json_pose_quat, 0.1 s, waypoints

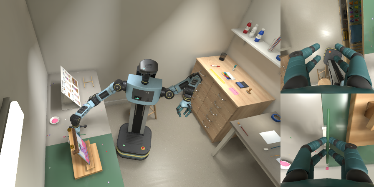R 467 -530 99, 7 -7 -99, 93 38 4, 1, tips 19 -7 131, 19 10 131, -19 9 130, -19 -8 130. L 340 336 455, 31 0 -95, 26 -96 9, 36, tips 19 26 131, 19 -26 131, -19 -26 131, -19 26 131. Base. Camera 1331 -37 1589, -71 1 -70, -11 99 12
{"right": {"position": [0.467, -0.530, 0.099], "rotation": [0.050, 0.558, 0.828, -0.011], "gripper": 0.001, "thumb": [0.019, -0.007, 0.131], "index": [0.019, 0.010, 0.131], "middle": [-0.019, 0.009, 0.130], "ring": [-0.019, -0.008, 0.130]}, "left": {"position": [0.340, 0.336, 0.455], "rotation": [0.023, 0.978, 0.134, 0.155], "gripper": 0.036, "thumb": [0.019, 0.026, 0.131], "index": [0.019, -0.026, 0.131], "middle": [-0.019, -0.026, 0.131], "ring": [-0.019, 0.026, 0.131]}, "base": [0.000, 0.000, 0.000]}

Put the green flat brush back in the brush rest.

{"right": {"position": [0.467, -0.541, 0.078], "rotation": [0.028, 0.537, 0.843, -0.019], "gripper": 0.000, "thumb": [0.019, 0.018, 0.116], "index": [0.018, -0.028, 0.102], "middle": [-0.020, -0.029, 0.100], "ring": [-0.020, 0.029, 0.100]}, "left": {"rotation": [0.027, 0.978, 0.133, 0.156], "index": [0.019, -0.027, 0.131], "middle": [-0.019, -0.026, 0.132], "ring": [-0.019, 0.026, 0.130]}}
